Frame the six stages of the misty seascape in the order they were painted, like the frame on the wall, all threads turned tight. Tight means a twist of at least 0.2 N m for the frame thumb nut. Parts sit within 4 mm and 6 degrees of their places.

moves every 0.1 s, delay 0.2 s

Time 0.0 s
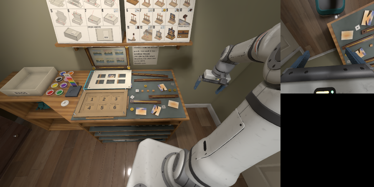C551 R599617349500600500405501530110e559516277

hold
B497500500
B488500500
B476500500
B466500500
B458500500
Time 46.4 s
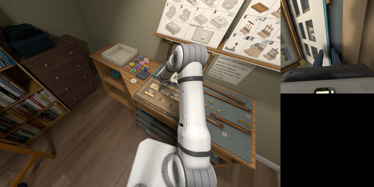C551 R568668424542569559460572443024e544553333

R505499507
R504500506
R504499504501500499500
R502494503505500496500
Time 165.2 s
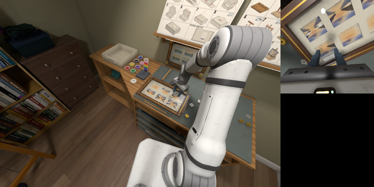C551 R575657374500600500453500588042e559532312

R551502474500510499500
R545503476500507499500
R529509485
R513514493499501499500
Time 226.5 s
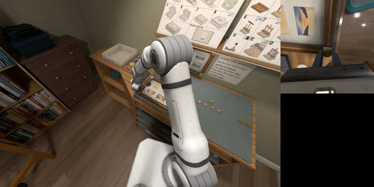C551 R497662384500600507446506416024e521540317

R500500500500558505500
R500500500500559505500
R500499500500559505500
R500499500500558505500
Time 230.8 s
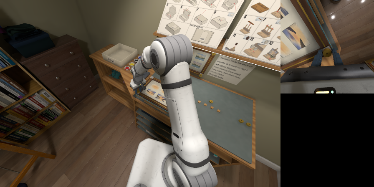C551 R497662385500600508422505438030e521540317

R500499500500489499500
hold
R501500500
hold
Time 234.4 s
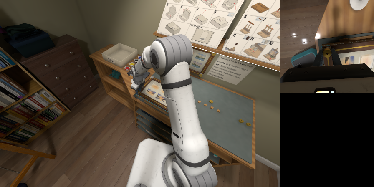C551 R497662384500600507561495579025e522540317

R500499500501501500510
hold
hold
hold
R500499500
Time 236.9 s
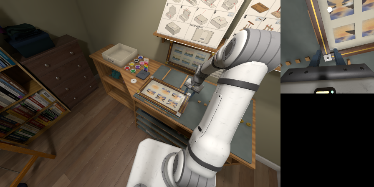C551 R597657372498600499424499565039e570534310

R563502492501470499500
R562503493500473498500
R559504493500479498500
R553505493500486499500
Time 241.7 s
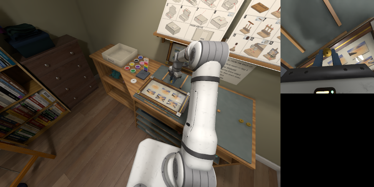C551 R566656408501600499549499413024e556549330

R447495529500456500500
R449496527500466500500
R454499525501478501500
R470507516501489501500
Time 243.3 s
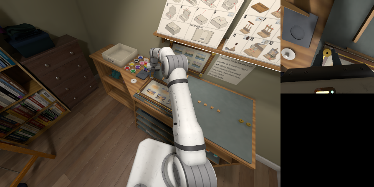C551 R529660429501600500599499487024e537569343

R500501500500523500500
R500500500500546500500
R501500500500554500500
R501500500500555500500
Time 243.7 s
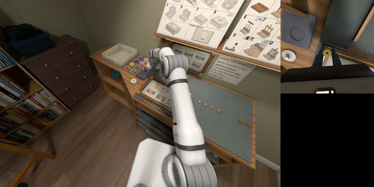C551 R529661429501600500596499473024e537569343

R501500500500555500500
R501500500500555500500
R501500500500555500500
R501500499500555500500
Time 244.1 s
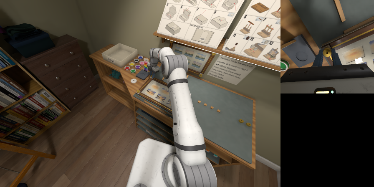C551 R529661429500600500546500411024e537569343

R501500499500555500500
R501500499500555500500
R501500499500555500500
R501500499499555500500
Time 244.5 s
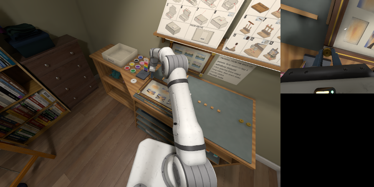C551 R529661429500600500465500406024e537569343

R501500499499555500500
R501500498500555500500
R501500498500555500500
R500500498499555500500
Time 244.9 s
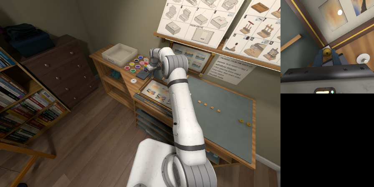C551 R529661429500600500407500463024e537569343

R500500498499555500500
R500500498499555500500
R500500498499555500500
R500500499500555500500
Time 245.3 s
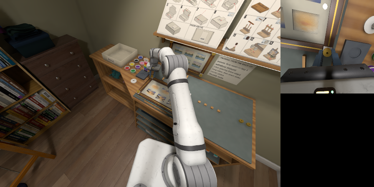C551 R529661429501600500410501543024e537569343

R500500499500554500500
R499500499500554501500
R499500499500555500500
R499500499500555500500
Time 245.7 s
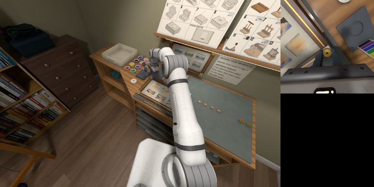C551 R529661429501600500471500596024e537569343

R499500499500555500500
R499500500500555500500
R500500500500555500500
R500500500500551500500
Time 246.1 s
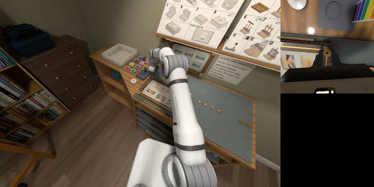C551 R529661429501600500551500586024e537569343

R500500500500532500500
hold
R500500500500502500500
hold
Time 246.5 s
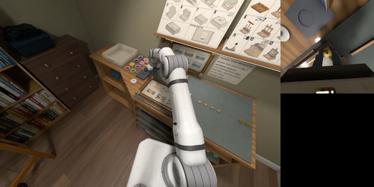C551 R529661429501600499594499534024e537569343

hold
R500500500500500500510
R500500500500500500507
hold
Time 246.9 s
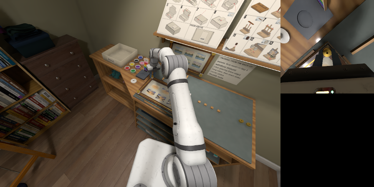C551 R529661429501600499595499532024e537569343

hold
R500500500500496500500
R500500500500475500500
R500500500500453500500
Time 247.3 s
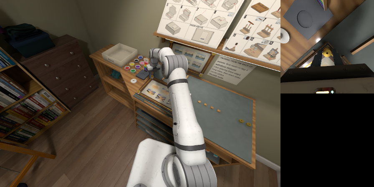C551 R529661429501600499594499533031e537569343

R500499499500444500500
R500499499500442501500
R500499500500441501500
R500500500500441500500
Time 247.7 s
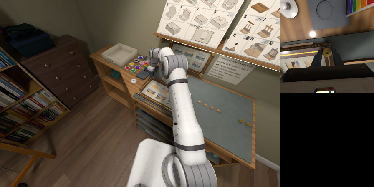C551 R529661429501600500552500585031e537569343

R500500500500442500500
R500500500500442500500
R500500500500441500500
R500500500500441500500
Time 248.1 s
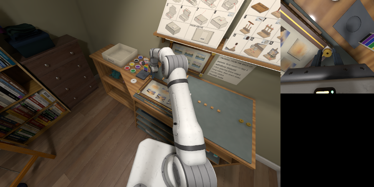C551 R529661429501600500467501594031e537569343

R500499500500442500500
R500499500500442500500
R500500499500441500500
R500500499500441500500
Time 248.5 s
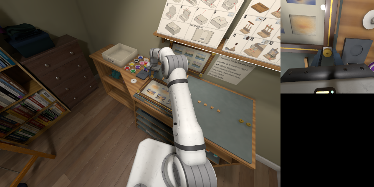C551 R529661429501600500406501534031e537569343

R500500500500442500500
R500499500500442500500
R500500500500441500500
R500500500500441500500
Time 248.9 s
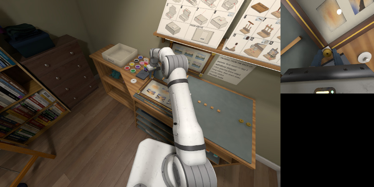C551 R529661429500600500414500449031e537569343

R500500500500442500500
R500499500500442500500
R500499499500441500500
R500500499500441500500
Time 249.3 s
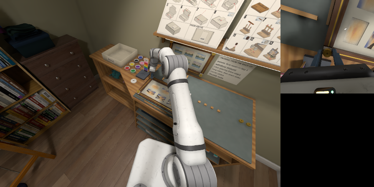C551 R529661429500600500486500401031e537569343

R500500500500442500500
R500500500500442500500
R500500500500441500500
R500499500501445500484
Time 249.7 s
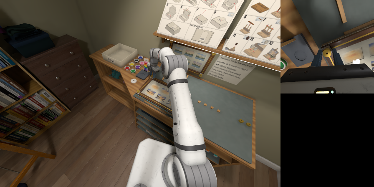C551 R529661429501600499568499426031e537569343

R500499500500466500500
hold
hold
hold
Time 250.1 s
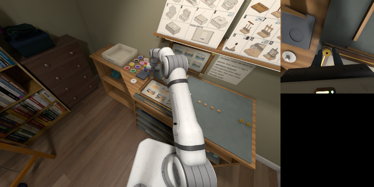C551 R529661429501600499598499481026e537569343

R500501500500500500500
R500501500500504500500
R500501500500525500500
R500501500500547500500
R500501500501557500500
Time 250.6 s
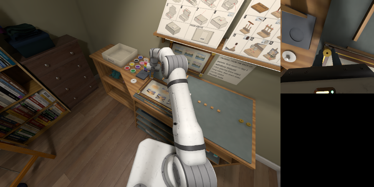C551 R529661429501600499598499479024e537569343

R501501500501558500500
R501501500500559500500
R501501499500559500500
R501501499500558500500
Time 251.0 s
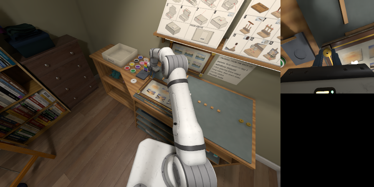C551 R529661429501600500555500416024e537569343

R501501499500558500500
R501501499500559500500
R501501499500559500500
R501501499500559500500
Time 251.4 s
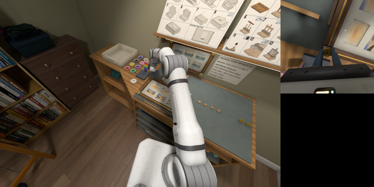C551 R529661429501600500470500405024e537569343

R501501499500559500500
R501501499500558500500
R500501499500558500500
R500501499500559500500
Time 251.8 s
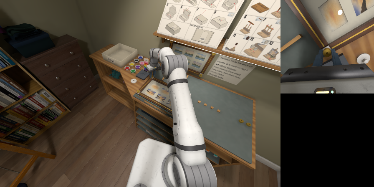C551 R529661429501600500407501464024e537569343

R500501499500559500500
R500501499500558501500
R500501499500558501500
R500500499500559500500
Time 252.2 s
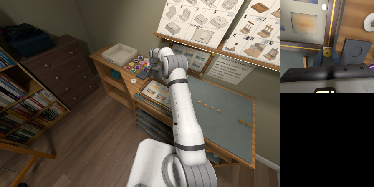C551 R529661429501600500413501549024e537569343

R500500499500559500500
R500500499500559500500
R500500499500558500500
R500500499500558500500
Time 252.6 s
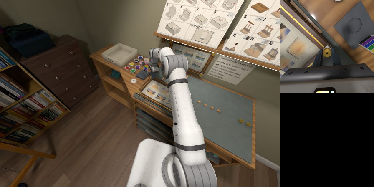C551 R529661429501600500483500599024e537569343

R500500499500559500500
R500500499500559500500
R500500500500554500500
R500500500500534500500
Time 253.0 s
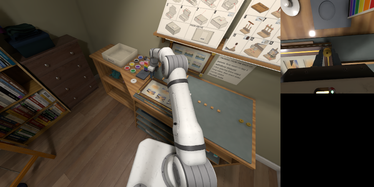C551 R529661429501600500566500576024e537569343

hold
R500500500500502500500
hold
hold
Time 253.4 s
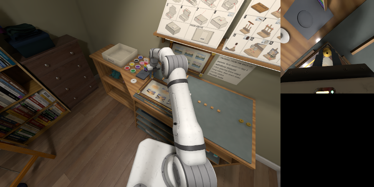C551 R529661429501600500594499533024e537569343

R500500500500500500510
R500500500500500500507
hold
hold
R500500499500496500500
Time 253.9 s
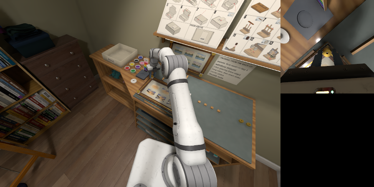C551 R529661429501600500595499532034e537569343

R500500499500475500500
R500500500500453500500
R500499500500444500500
R500500500500442500500
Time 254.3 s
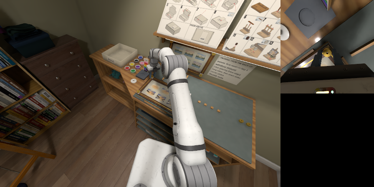C551 R529661429501600500588499547031e537569343

R500500500500441500500
R500500500500441500500
R500499500500442500500
R500499500500442500500
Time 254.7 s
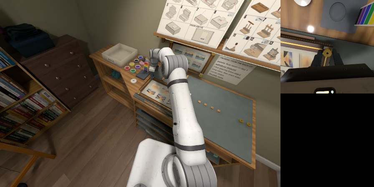C551 R529661429501600500521500598031e537569343

R500500500499441500500
R500500500499441500500
R500500499500442500500
R500499499500442500500
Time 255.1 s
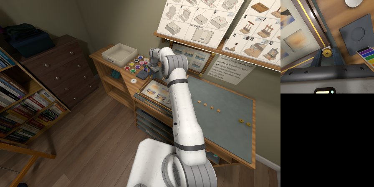C551 R529661429501600500438501578031e537569343

R500499500500441500500
R500500500500441500500
R500500500500442500500
R500500500500442500500
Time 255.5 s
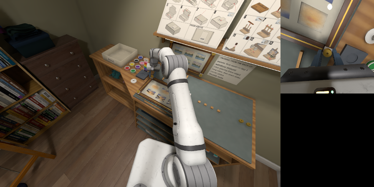C551 R529661429501600500400501501031e537569343

R500500500500441500500
R500500500500441500500
R500499499500442500500
R500500499500442500500
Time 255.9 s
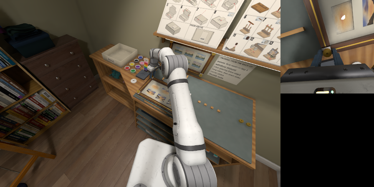C551 R529661429501600500436500423031e537569343

R500500500500442500500
R500500500500441500500
R500499500500441500500
R500499500500442500500
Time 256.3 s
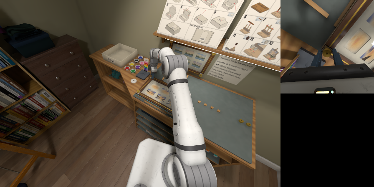C551 R529661429500600500519500402031e537569343

R500500500500442500500
R500500500500445500485
R500499500500466500500
R500499499500488500500
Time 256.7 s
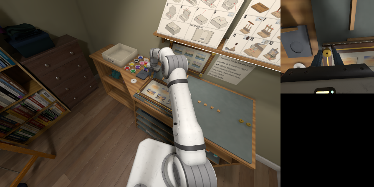C551 R529661429501600499588499452031e537569343

hold
R500500499500504500500
R500500499500525500500
R500500499500547500500
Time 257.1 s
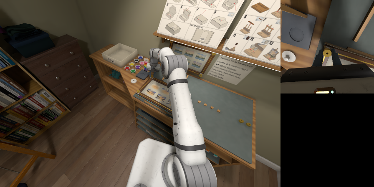C551 R529661429501600499598499481024e537569343

R500500499500557500500
R500500499500559500500
R500500499500559500500
R500500499500559500500
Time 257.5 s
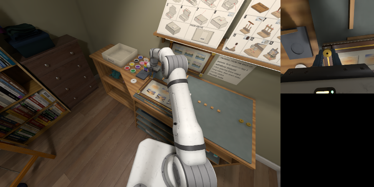C551 R529661429501600499572499430024e537569343

R500500499500559500500
R500500499500559500500
R500500499500558500500
R500500499500558499500
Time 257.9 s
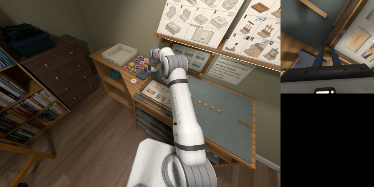C551 R529661429500600500491500400024e537569343

R500500499500559499500
R500500499500559500500
R500500499500559500500
R500500499500558500500
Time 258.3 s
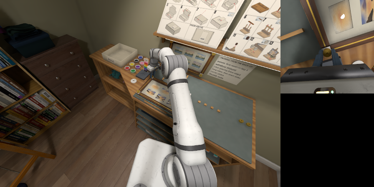C551 R529661429501600500417500444024e537569343

R500500499500558500500
R500500499500559500500
R500500499500559500500
R500500499500558500500
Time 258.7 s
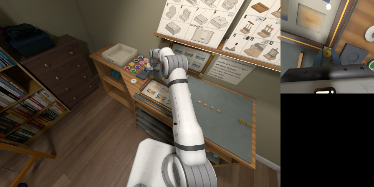C551 R529661429501600500404501528024e537569343

R500500499500558500500
R500500499500559500500
R500500499500559500500
R500500499500559500500
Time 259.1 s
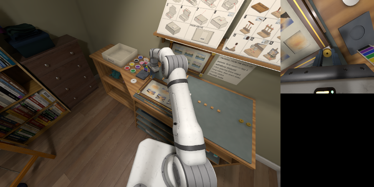C551 R529661429501600500461501592024e537569343

R500500499500559500500
R500500499500558500500
R500500499500558500500
R500500499500555500500
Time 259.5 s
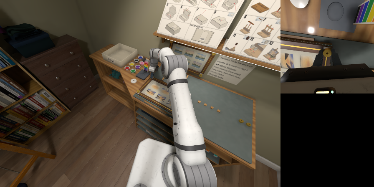C551 R529661429501600500547500588024e537569343

R500500499500534500500
R500500499500512500500
hold
hold
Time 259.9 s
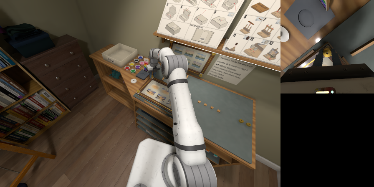C551 R529661429501600500594500534024e537569343

R500500499500500500510
R500500499500500500507
hold
R500499500500499500500
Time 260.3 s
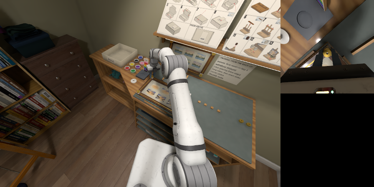C551 R529661429501600500595500532026e537569343

R500499500500495500500
R500500500500475500500
R500500500500453500500
R500500500500444500500
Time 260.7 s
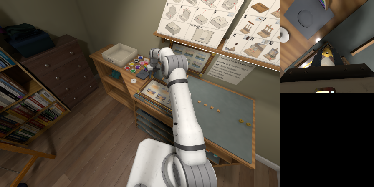C551 R529661429501600500592500539031e537569343

R500499500500442500500
R500499500500441500500
R500499500500441500500
R500500500500442500500
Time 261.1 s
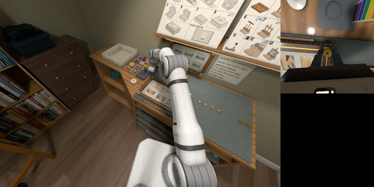C551 R529661429501600500532500595031e537569343

R500500500500442500500
R500500499500441500500
R500500499500441500500
R500499500500442500500
